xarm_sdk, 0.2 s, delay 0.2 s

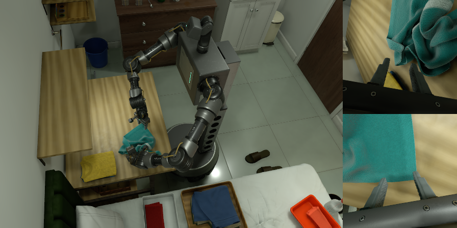R 417 20 795, 0 0 -100, 51 -86 0, 54. L 544 227 854, 12 -70 -71, -25 67 -70, 42. Base. Camera 599 1028 2429, -20 -53 -82, -95 29 5
right.set_servo_cartesian([416.6, 20.0, 795.1, 179.9, 0.3, 31.0])
right.set_gripper_position(419)
left.set_servo_cartesian([544.0, 227.3, 854.0, -135.2, -5.1, -164.9])
left.set_gripper_position(327)
base.move(0.0, 0.0, 0.0)

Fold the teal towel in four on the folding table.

right.set_servo_cartesian([417.8, 21.3, 790.3, 179.9, 0.3, 28.5])
left.set_servo_cartesian([549.4, 213.9, 843.5, -135.2, -5.1, -164.9])
left.set_gripper_position(257)
